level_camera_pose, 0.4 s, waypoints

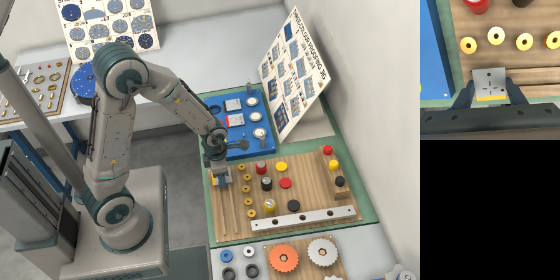R -108 1016 716, 0 100 0, 13 0 -99, 55. Base. Camera 1037, -11 75 65, 99 14 0
R473754429500600500513500401055 B500500500

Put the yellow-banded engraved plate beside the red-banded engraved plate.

R477744440500600500512500401045
